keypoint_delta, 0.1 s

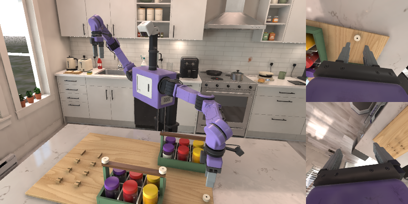R -369 162 1275, 0 100 0, 61 0 -79, 94. L 229 523 545, 0 100 0, -22 0 -98, 41. Base. Camera 1564, 1 36 93, 100 -2 0

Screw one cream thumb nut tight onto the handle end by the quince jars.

L500506500500499500500500500 B500500500
